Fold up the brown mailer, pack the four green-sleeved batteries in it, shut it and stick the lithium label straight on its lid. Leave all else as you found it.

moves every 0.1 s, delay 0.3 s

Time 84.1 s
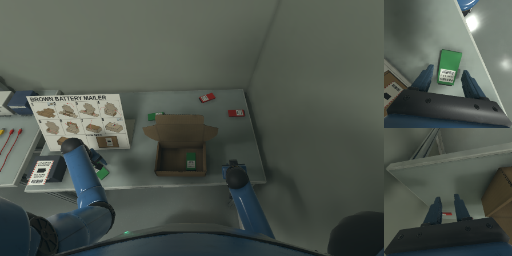C558 R552712324514584553401517499031e566656216 L390728324500600499436499423068e436655261 E500557

hold
L500500500500499500490
L500500500
hold
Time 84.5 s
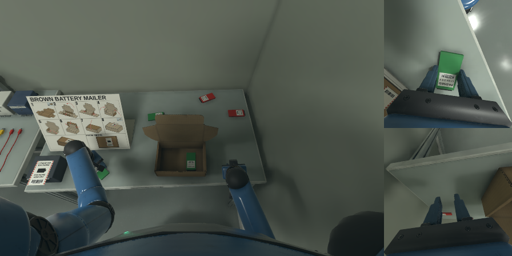C558 R552712324514584553401517499031e566656216 L390730324500600499436499423048e436655261 E500557

hold
L502484500500504500500
L506470501500508500500
L518472503500511500500
L532480505500513500500
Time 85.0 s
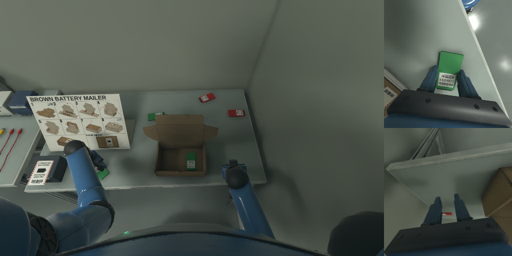C558 R552712324514584553401517499031e566656216 L390729324500600499436499423047e436655260 E500557

L543486507499513500500
L549490507499513500500
L551491507500513499500
L551489508500513498500
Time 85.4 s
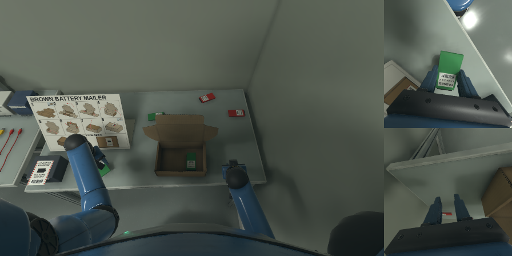C558 R552712324514584553401517499031e566656217 L400718326499600500423499436047e442657257 E500557

L551488508499513499500
L551487508499513499500
L551488507500513499500
L551489506500513499500
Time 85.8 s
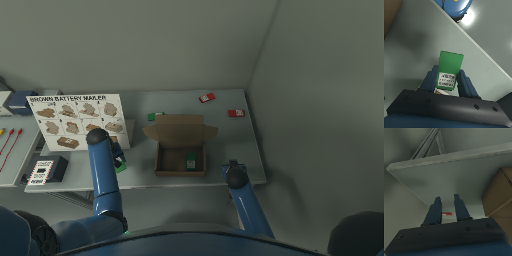C558 R552712324514584553401517499031e566656216 L423713329499600499412499453047e447658254 E500557

L552491506500513499500
L552492507500513499500
L552495507500513499500
L552498508500513499500
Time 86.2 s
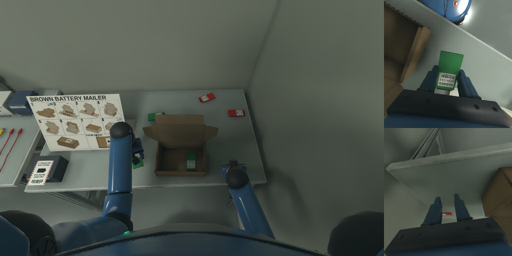C558 R552712324514584553401517499031e566656216 L446708333499600499404499471047e451658254 E500557

L553500507501513499500
L550502505501511499500
L530502502501507499500
L510500501
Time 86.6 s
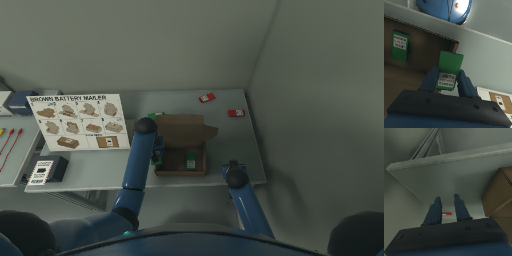C558 R552712324514584553401517499031e566656216 L466706335499600499401499489047e454657258 E500557

hold
hold
L499500500
hold
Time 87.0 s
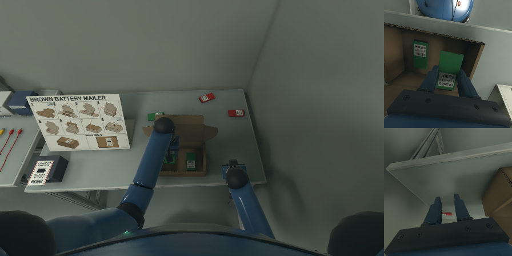C558 R552712324514584553401517499031e566656216 L480707337500600500400500500047e457656260 E500557

L500510500
L500528499
L500540499
L500544499500500500500
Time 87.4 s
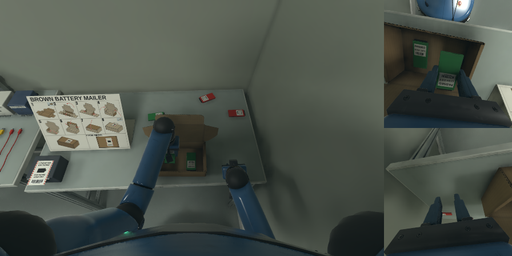C558 R552712324514584553401517499031e566656216 L480708337500600500400500500047e458656260 E500557

L500536499
L500521499
L500509499500500500517
L500503499
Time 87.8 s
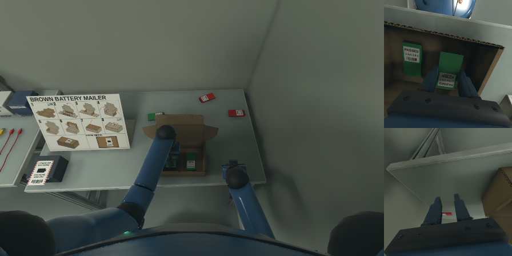C558 R552712324514584553401517499031e566656216 L479723336500600499400500500047e458656260 E500557

hold
hold
hold
hold
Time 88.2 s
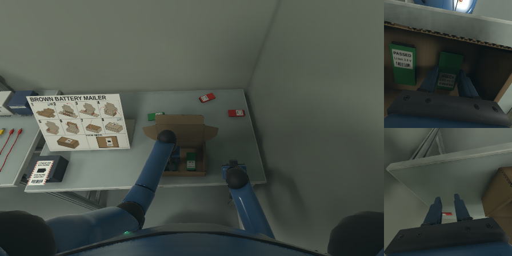C558 R552712324514584553401517499031e566656217 L479729336500600499400500500059e458656261 E500557

hold
hold
L502486499
L503472497501500500504
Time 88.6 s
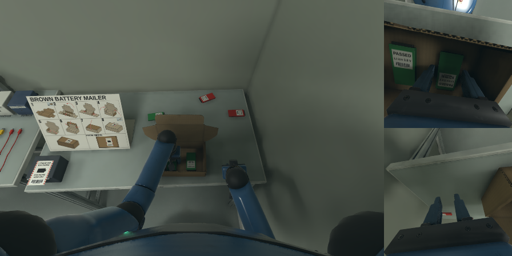C558 R552712324514584553401517499031e566656216 L479729336500600499400500500064e458656261 E500557

L503468491502500500500
L503470483
L499472474502499500500
L494473467502499500500
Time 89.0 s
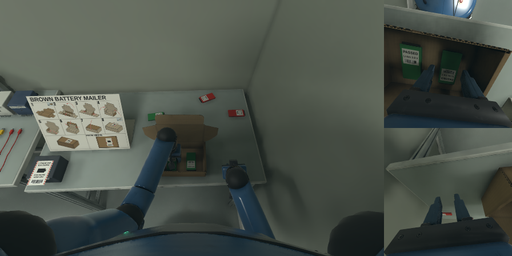C558 R552712324514584553401517499031e566656216 L480719334500600501400500500064e457657257 E500557

L492477462502500500500
L492481459
L492485457501500501500
L491487456502500501500
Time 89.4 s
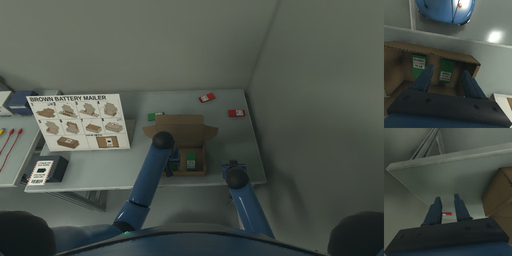C558 R552712324514584553401517499031e566656216 L479708321500600505400500499068e453659243 E500557

L491488456502500500500
L492489459
L495493476500500500500
L498498492500500500500
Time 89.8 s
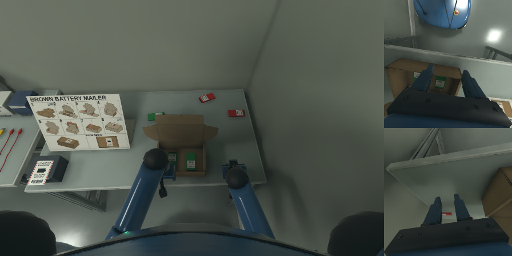C558 R552712324514584553401517499031e566656216 L475701302500600508400500499068e445657224 E500557

hold
hold
hold
hold
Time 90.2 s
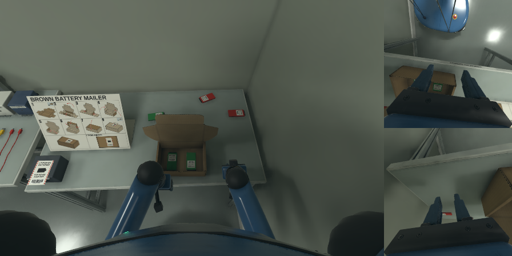C558 R552712324514584553401517499031e566656217 L474699296500600509400500499068e443656219 E500557

hold
hold
hold
L500500500
